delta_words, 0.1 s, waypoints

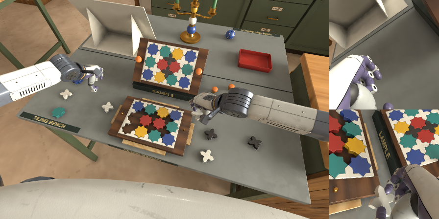R 139 575 345, 0 100 0, -55 0 83, 15, tips 17 26 107, 18 67 108, 6 45 63, -10 43 56, -22 41 51. L -309 580 514, 0 100 -1, -13 -1 -99, 28, tips 16 -17 107, 16 -77 108, 6 -43 74, -10 -40 66, -21 -39 59. Head 8 57. Camera 631, 0 84 54, 100 0 0

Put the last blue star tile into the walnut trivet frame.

R left 60 cw 1 close 15t501508497i501492497m500500500r500500500l501499501 L left 70 away 30 ccw 9 open 1t500499501i500500500m500500500r500500500l500500499 E499500
